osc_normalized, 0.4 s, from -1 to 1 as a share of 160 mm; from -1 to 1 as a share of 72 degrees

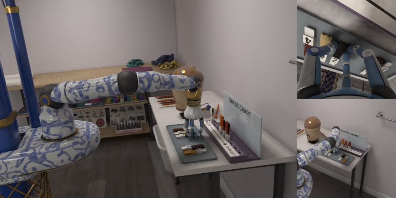R 662 -40 22, -2 4 -100, -22 -98 -4, 22, tips 0 -34 148, 10 6 147, -10 6 146. Camera 229 -1185 578, 19 94 -29, 97 -22 -8

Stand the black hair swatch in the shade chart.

[0.000, 0.000, 0.000, 0.000, 0.000, 0.000, 0.74, 0.000, 0.037, -0.011, 0.000, -0.008, -0.001, 0.000, 0.000, 0.000]
